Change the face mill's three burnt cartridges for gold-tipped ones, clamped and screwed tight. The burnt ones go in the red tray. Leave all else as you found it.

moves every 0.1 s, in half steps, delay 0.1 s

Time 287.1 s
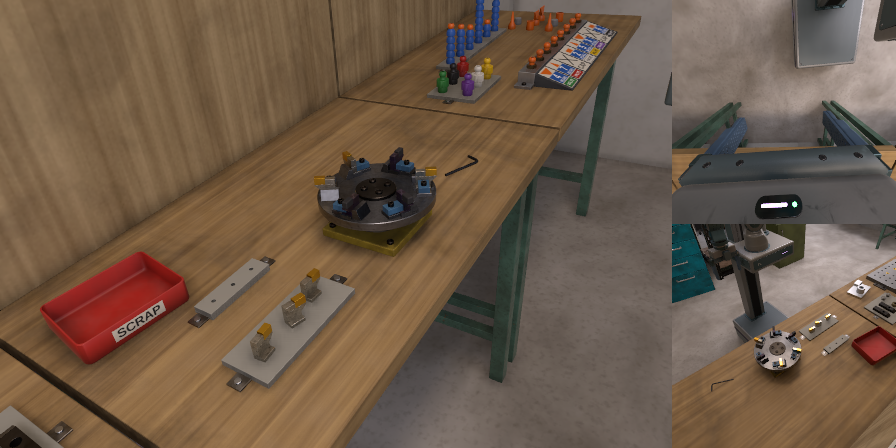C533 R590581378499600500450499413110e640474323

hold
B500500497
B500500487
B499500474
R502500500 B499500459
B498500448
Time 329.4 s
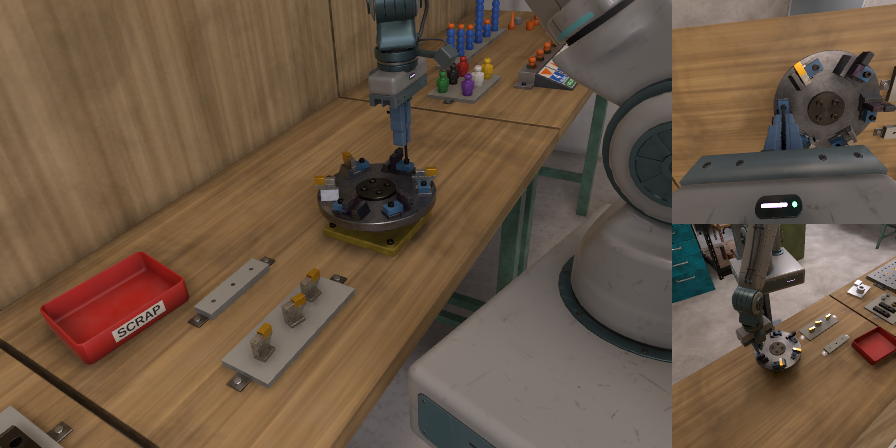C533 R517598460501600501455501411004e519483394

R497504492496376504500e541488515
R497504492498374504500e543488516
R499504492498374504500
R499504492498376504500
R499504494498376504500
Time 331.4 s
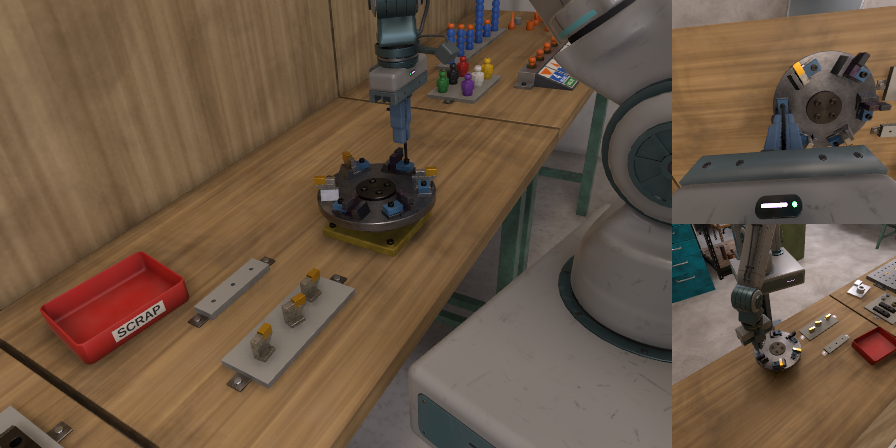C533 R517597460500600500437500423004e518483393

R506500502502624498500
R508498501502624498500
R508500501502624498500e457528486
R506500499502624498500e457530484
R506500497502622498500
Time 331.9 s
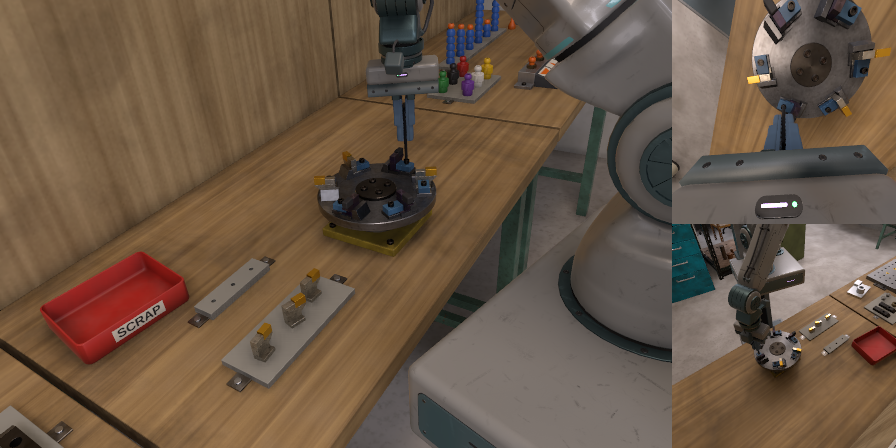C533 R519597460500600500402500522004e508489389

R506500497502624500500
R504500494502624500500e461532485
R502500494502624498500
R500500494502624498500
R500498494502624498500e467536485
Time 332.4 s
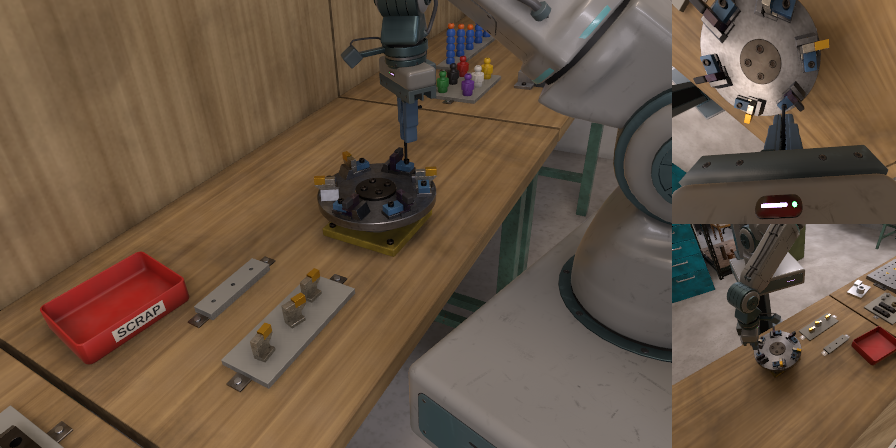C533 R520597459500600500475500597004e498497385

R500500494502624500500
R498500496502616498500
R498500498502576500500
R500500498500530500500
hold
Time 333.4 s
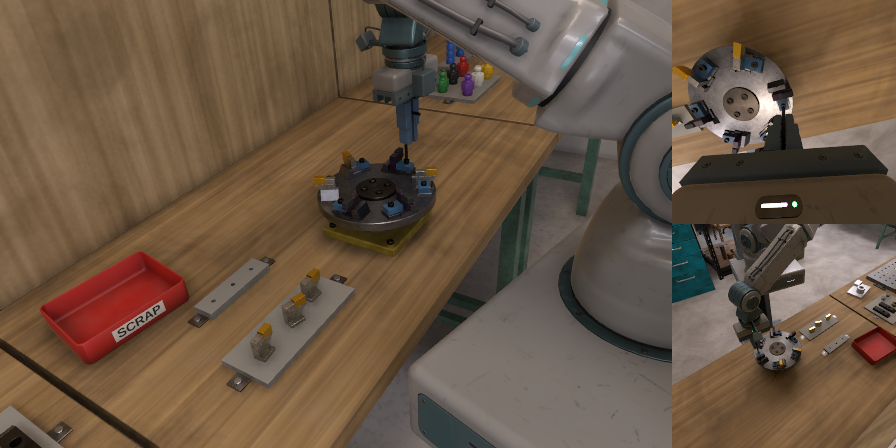C533 R519598458500600500568500573004e491505383

R500510500
hold
hold
R502504502500452500500
R502502504498402500500e521474510
R501502506498376502500
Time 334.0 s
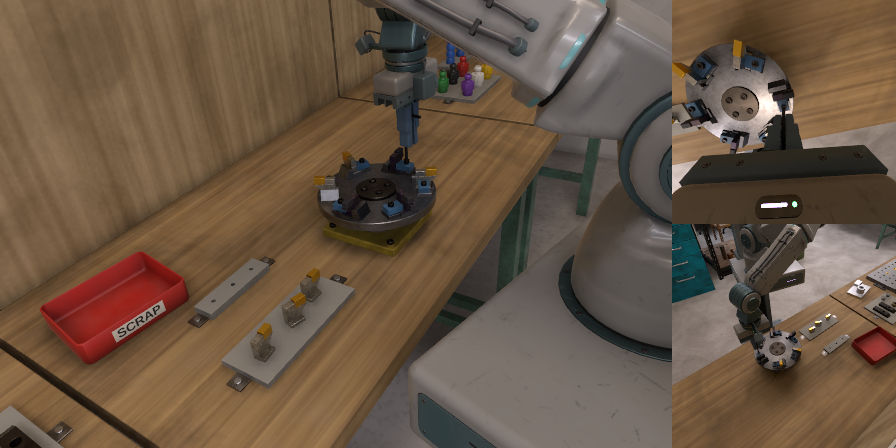C533 R519599458500600500559500580004e491505383

R500502506498374502500e531468515
R500504506498374502500
R498504506498376502500
R496504504496376502500e537468517
R494504503496376502500
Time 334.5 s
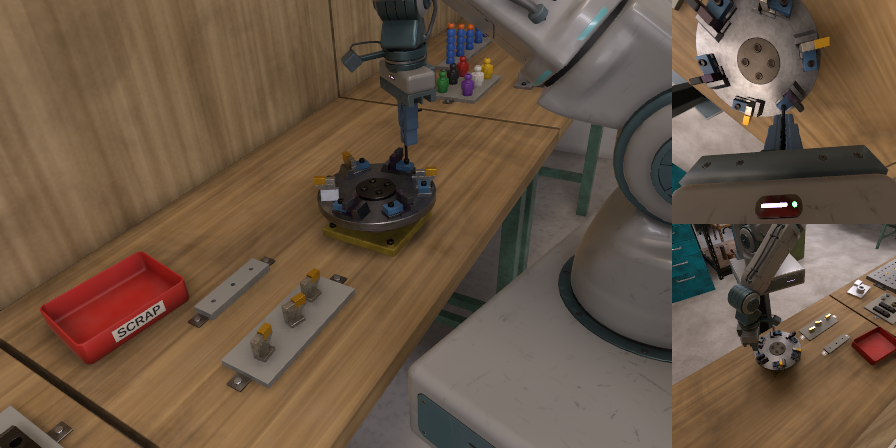C533 R520599460500600501456500590004e499496387

R494504501498374502500e537472515
R492504501498374502500
R492504499498374502500
R492504497496376502500e539476515
R492504495496376502500e539478515
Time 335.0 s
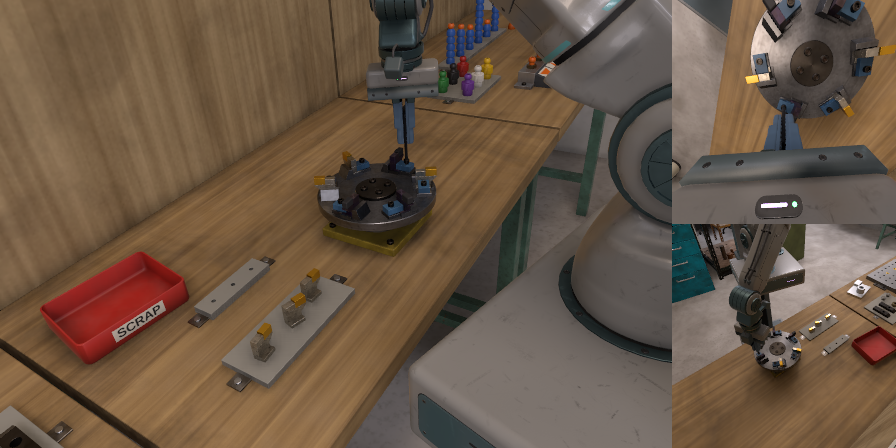C533 R518598461500600501400500500004e509488390

R492504495496376502500e539480515
R493504493496374502500e543478516
R495504494496374502500e543480516
R495504492498376504500
R497504492498376504500
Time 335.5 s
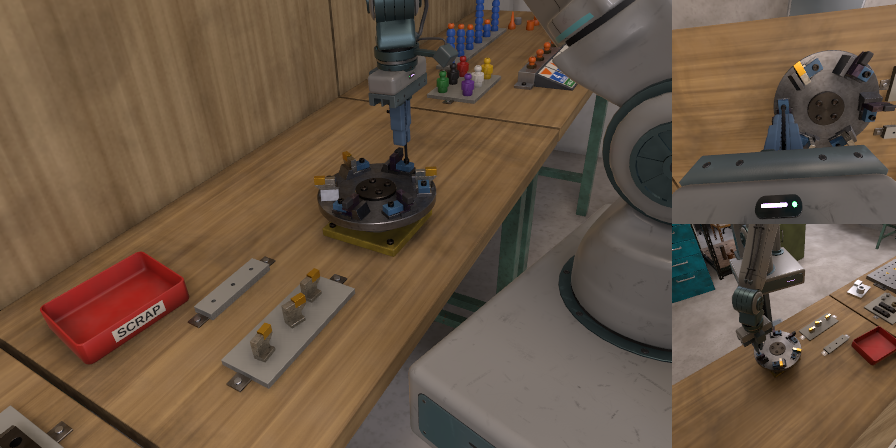C533 R517598460501600500455501411004e519483393

R497506492498374504500e543486516
R497506492496374502500e539490515
R499506494498376502500e541490517
R499506494498376504500
R499506494498374506500
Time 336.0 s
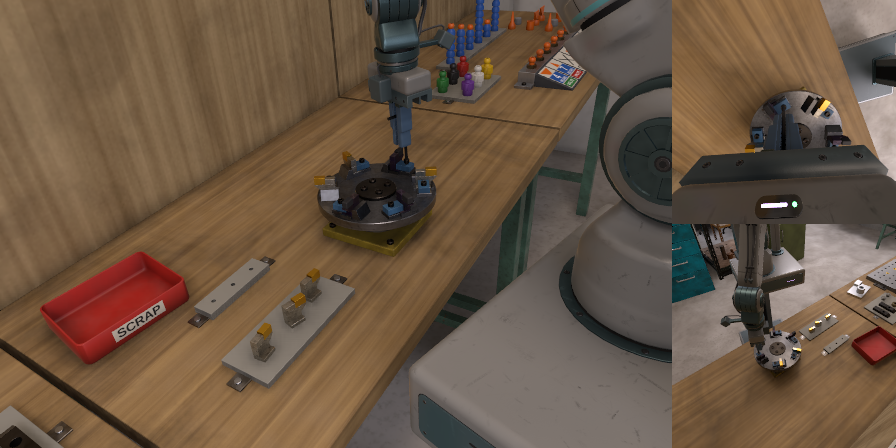C533 R518598458501600501559500419004e529479397

R498504496498382504500e543494516
R496498498498424504500
R494492500498478502500
R492492499500542502500
R490494501502594502500
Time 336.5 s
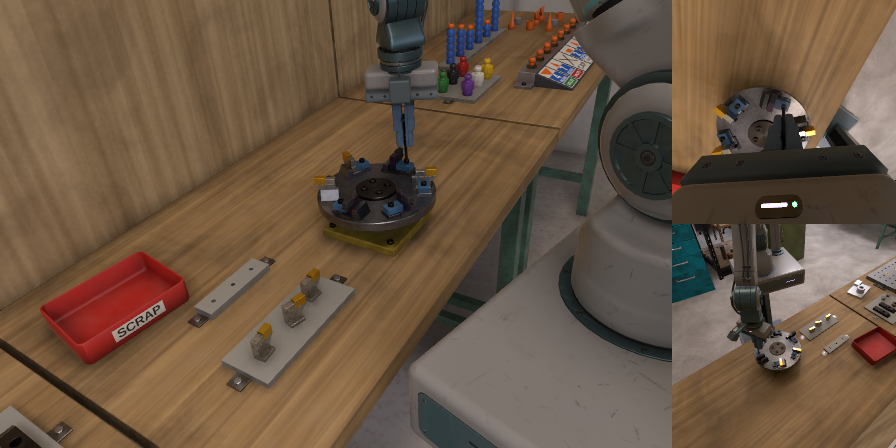C533 R519598458501600500598499482004e537477399

R490496503502620500500
R496500506502626498500e455510484
R500500506502624498500
R500500504502624498500
R501500506500624498500e455516486
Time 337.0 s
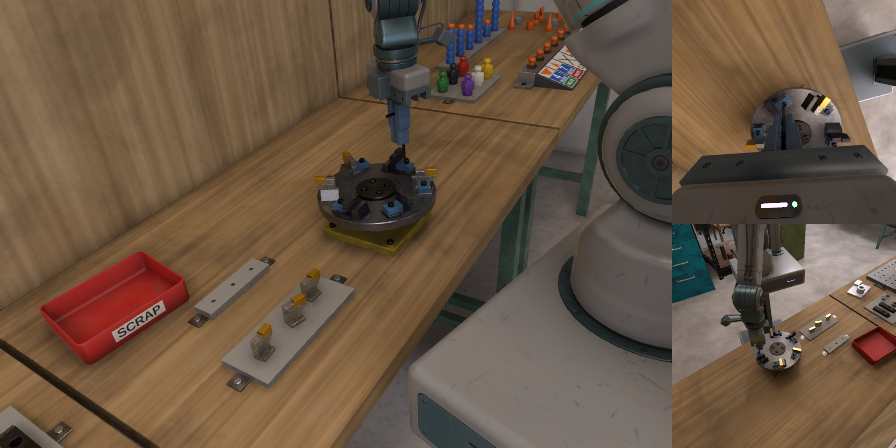C533 R517597458500600500541500409004e528479396

R503500508500624498500
R503500506502624498500
R504498504502624498500
R506498504502624498500e457520486
R506500504502624498500
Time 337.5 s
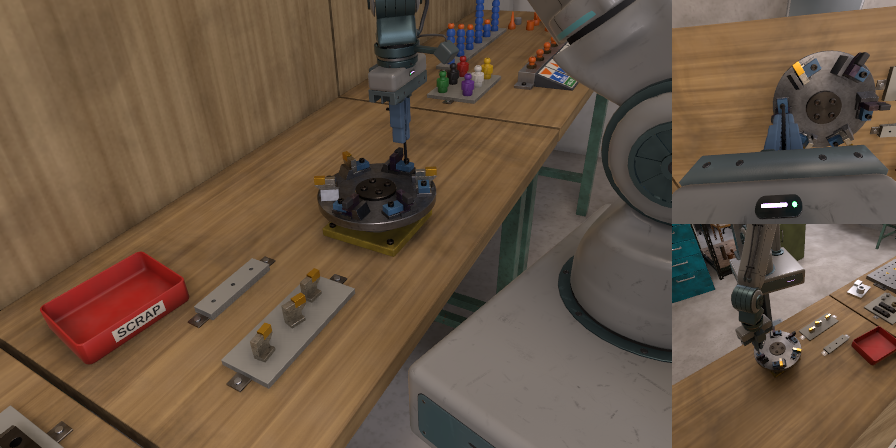C533 R517597460500600500437500422004e518483392

R506500502502624498500
R508500501502624498500e459526487
R508500499502624498500e459530487
R506500499502624500500e459530487
R506500497502624500500
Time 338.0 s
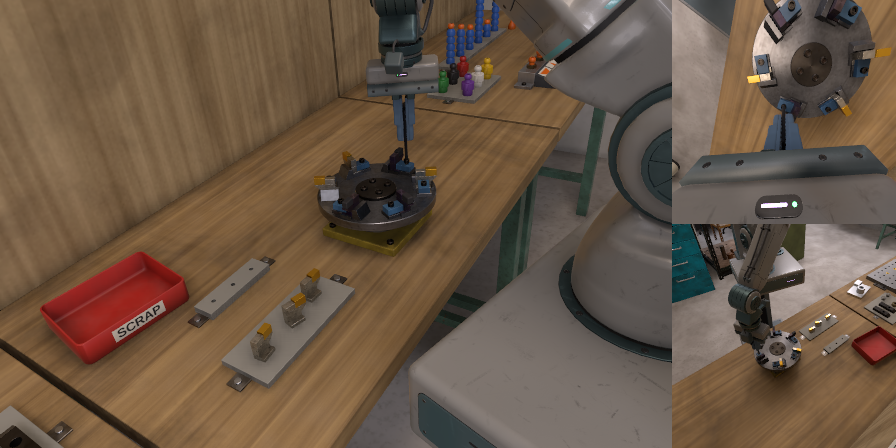C533 R519597460500600500402500521004e507489389

R506500497502624498500
R504500494502624498500
R502500494502624498500e463534485
R502500494502624500500
R500500494502624500500
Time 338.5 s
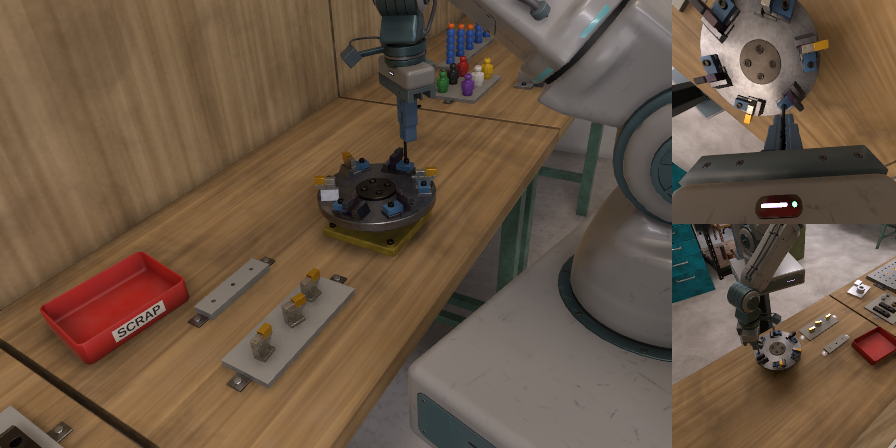C533 R520597459500600500475500597004e498497385

R499498494502624498500e467538485
R498498496502616498500
R496500498502574500500
R500500500500530500500
hold
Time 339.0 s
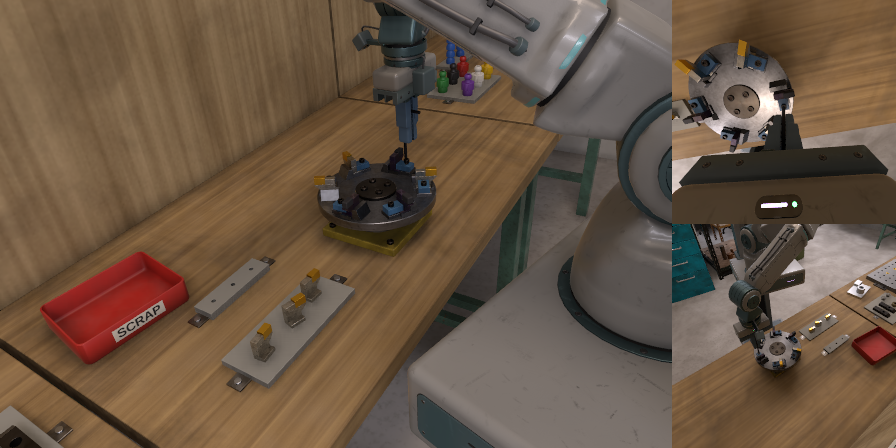C533 R519597458500600500566500575004e491505382

hold
R500502500500500500500
R500504498
R500510498
R500514498
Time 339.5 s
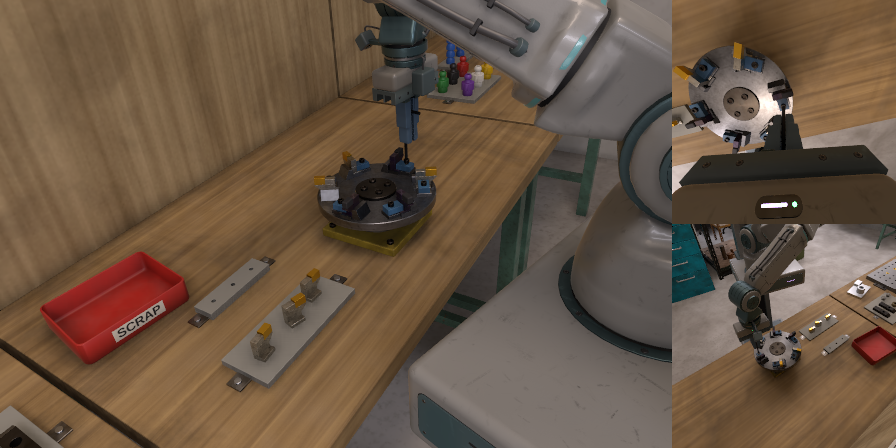C533 R519597458500600500568500573004e491505382

R500510500
hold
hold
R502504502500452500500e506492502
R502504504498406500500
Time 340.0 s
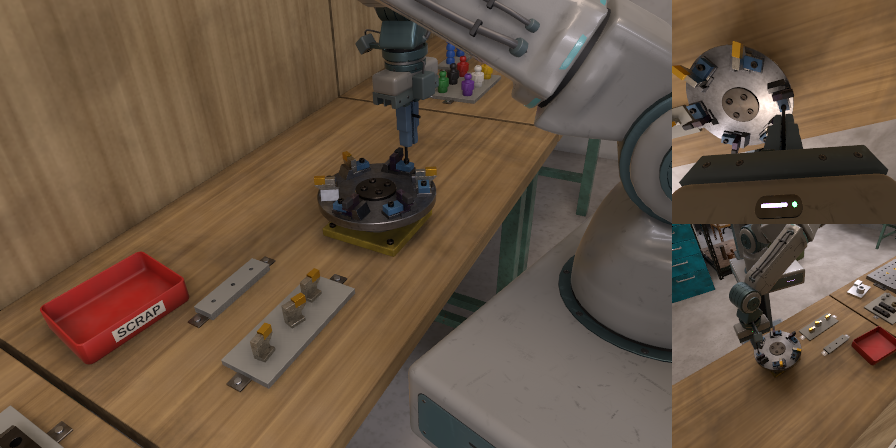C533 R519598458500600500566500575004e490506383

R502504504498382502500
R500504504496380502500e531468515
R500504504496378502500
R498504504496378502500e531472517
R496504504496378502500
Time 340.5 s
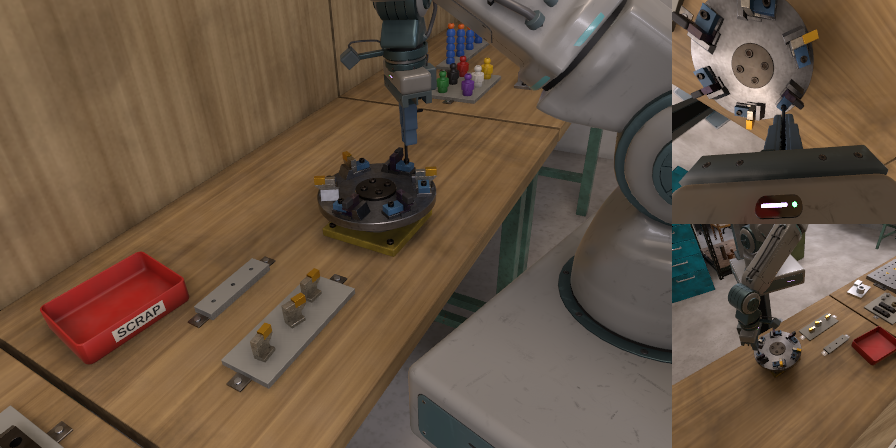C533 R520598459500600501470499595004e497498385

R494504501496378502500
R494504501496378502500e537472515
R492504499496378502500
R492504497496378502500
R492504497496378502500e537474515
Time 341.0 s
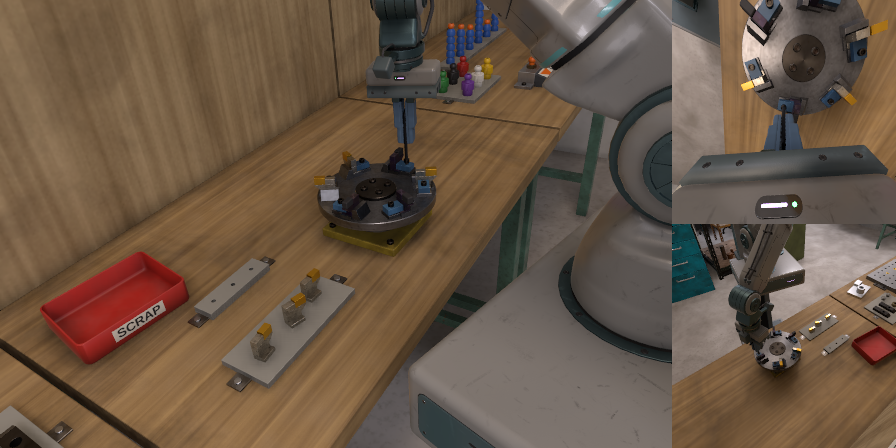C533 R519598460501600501402500520004e506491389

R492506495496378502500e537478517
R493506493496378502500e537480515
R493506493496378502500e541480515
R493506491496380502500e541482517
R495506492496380502500e541482517
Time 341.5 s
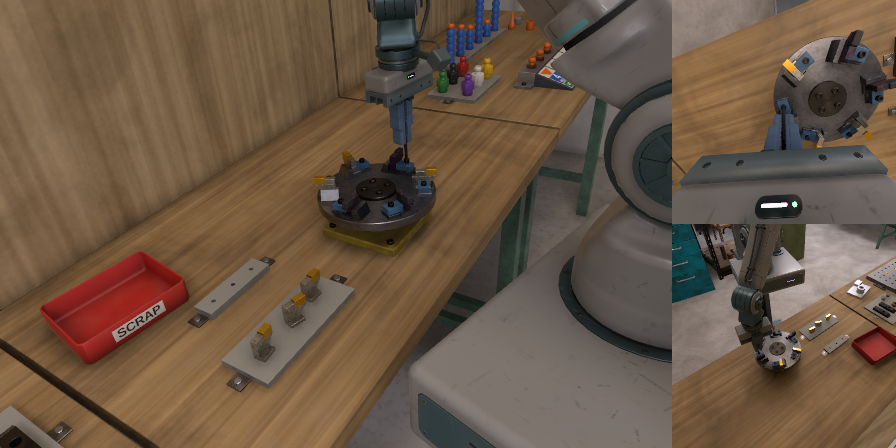C533 R517598460500600501436501423004e515484392

R495506492496378502500e541484517
R497506492496378502500e543486516
R497506492496378502500e543488516
R497506492496378504500e543488516
R499506492496378504500
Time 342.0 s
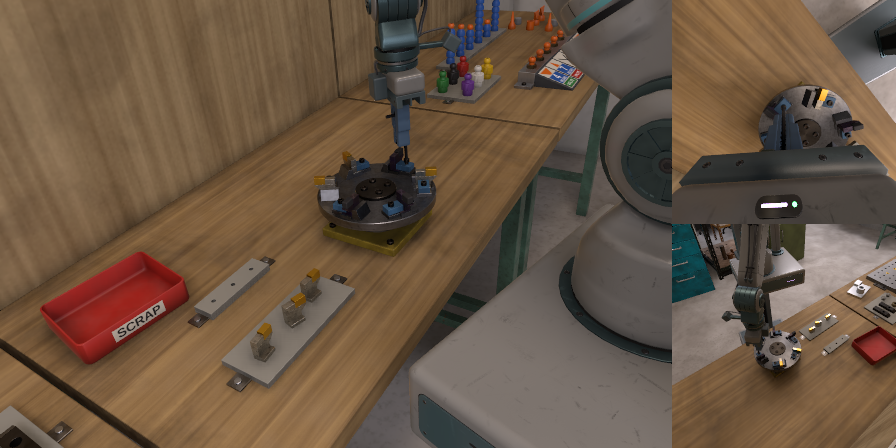C533 R517598458501600501536500407004e526480395

R499506492498378504500
R499506494498386504500
R498506496498426504500
hold
hold
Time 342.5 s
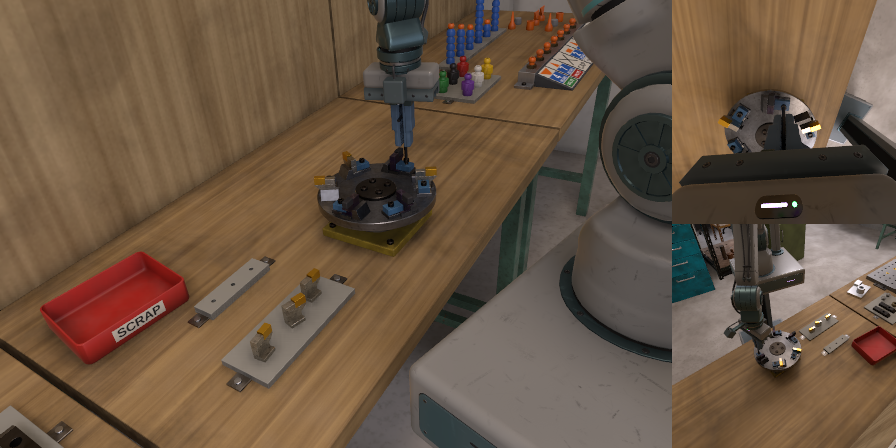C533 R518598458501600501594500465004e536477399

R494506498
R494506498498492502500
R498504498498464502500
R502504498498432504500
R504502498498414504500e558498523
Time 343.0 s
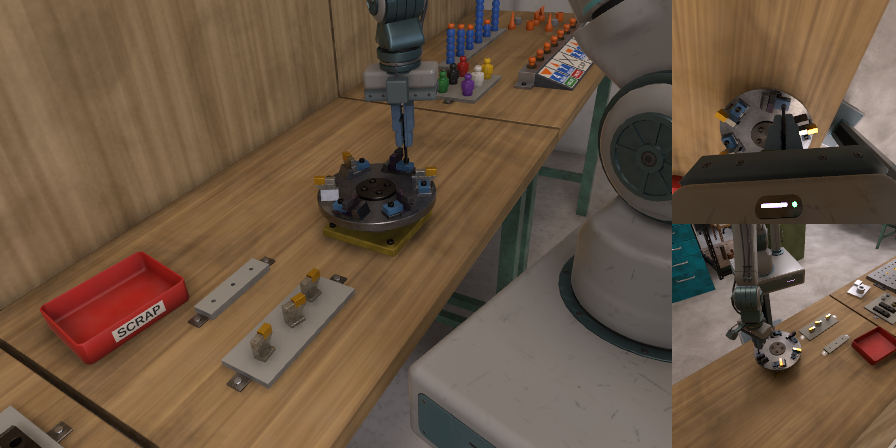C533 R519598457501600501598499481004e537477399

R502502500498418504500e572500528
R498496500498452504500e556500521
R496486498500492504500
R494474496500524502500e515486489
R493466489500546500500e504482478
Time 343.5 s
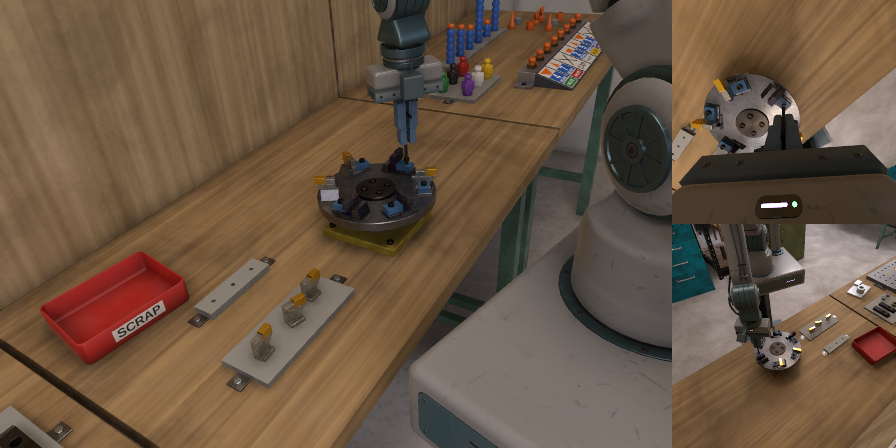C533 R520596457500600500598500521004e548477403

R497474486500572498500
R498488482500592498500
R496496480500600498500
R496498480500602498500
R496500478500602498500
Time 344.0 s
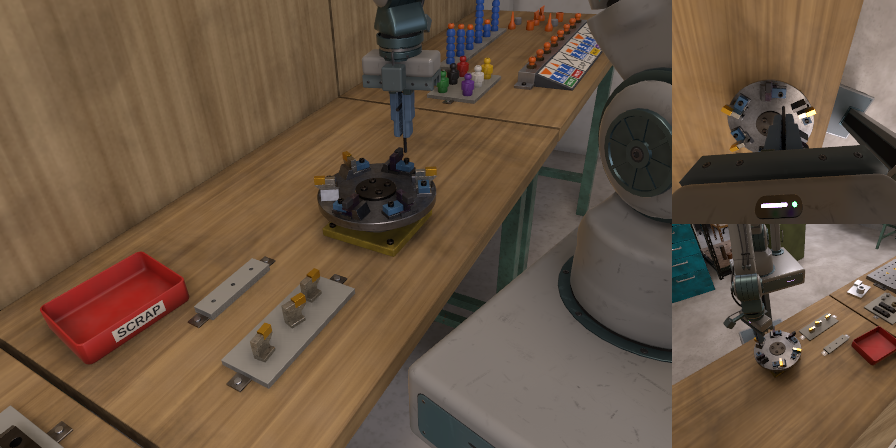C533 R518592453500600500587500452004e545473397

R496500480500602498500
R496500480500602498500
R496500480500602498500
R496500480502602498500
R496500480502602498500
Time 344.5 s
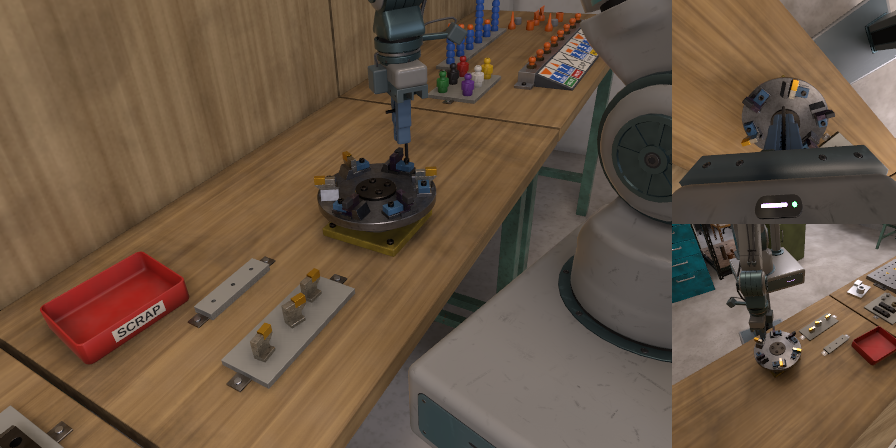C533 R517592448499600500515500401004e538471391

R496500480500604498500
R496498480500604498500e464500473
R496500478500602498500
R494500477500602498500
R496500480500602498500
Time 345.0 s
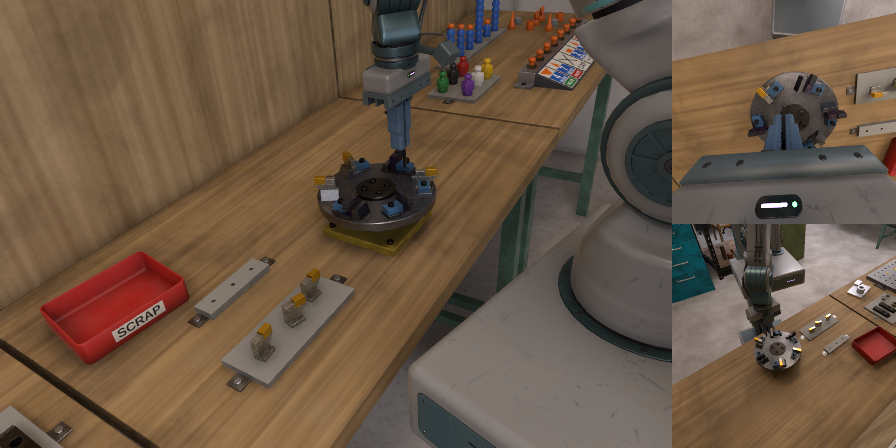C533 R515592442500600500431500428004e530470384

R496500480502602498500
R496500480502602498500
R496500478502602498500
R496498480502602500500
R496498480502602500500
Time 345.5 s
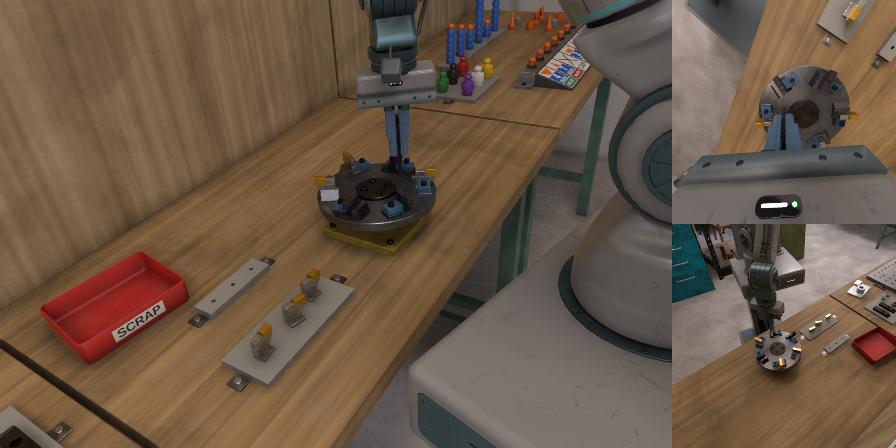C533 R514592437500600500401500511004e523471377

R496500480502604498500e463510467
R494500479500604498500e459514464
R494500479502602498500e463512465
R496498480502602500500e467512467
R496500480502602500500
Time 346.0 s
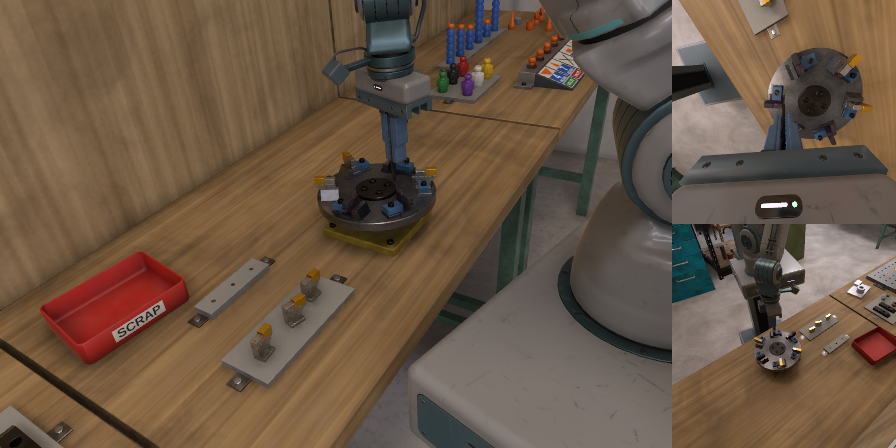C533 R512592431500600500448500585004e514473368

R496500480502602500500
R496500480502602498500
R496498480502600498500
R495502484502584498500
R497504488500564500500
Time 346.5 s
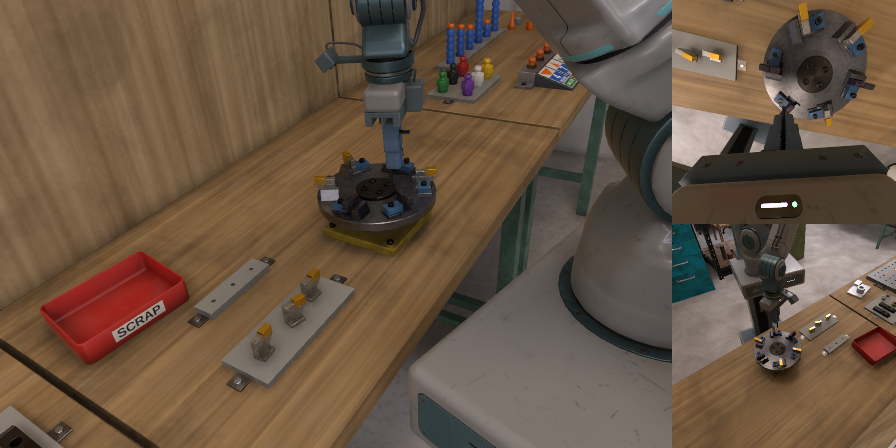C533 R511592426500600500534500594004e505477359

R500504494500536500500
R500500498
hold
hold
hold
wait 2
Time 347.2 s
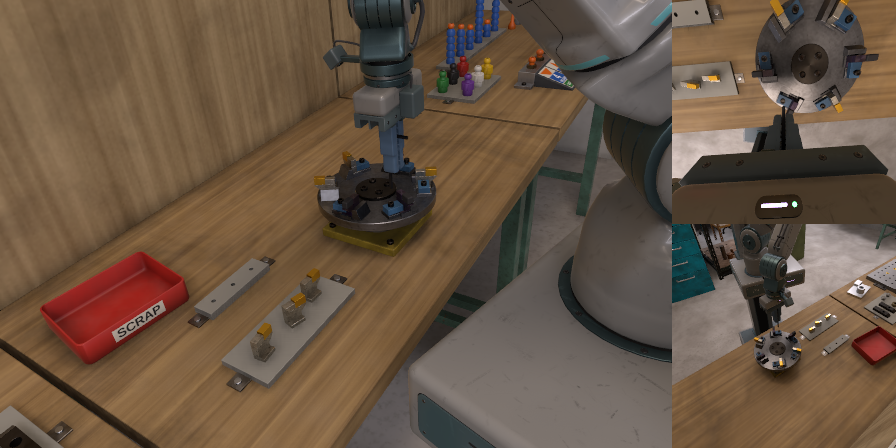C533 R511592425500600500554500584004e502479356

R500512500500502500500
R500522500500504500500
R498528500500506500500
R498524500500506500500
R498514498
hold
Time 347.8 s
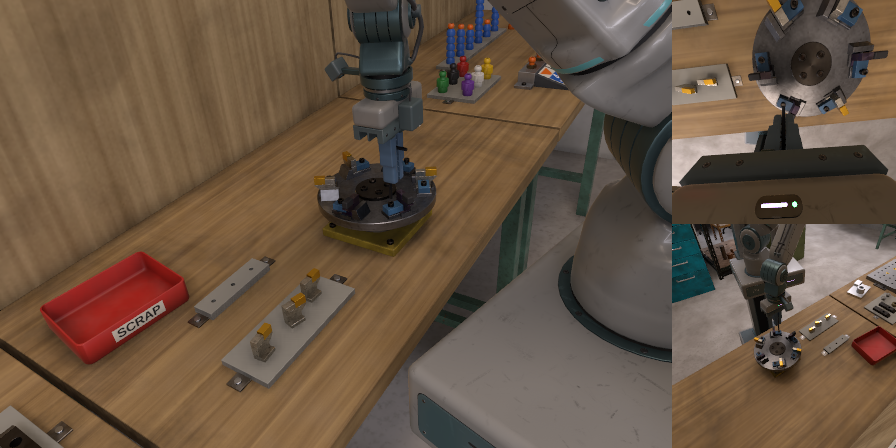C533 R510597424500600500557500582004e500482359

hold
hold
R500502500
R500504500
R502510500
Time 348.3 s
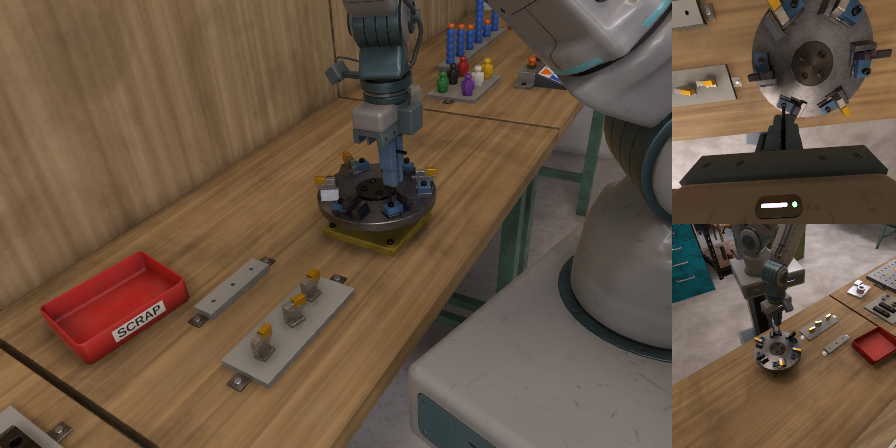C533 R510598424500600500557500582004e499482359

R502512500
R500510500
hold
hold
R502504502498454500500
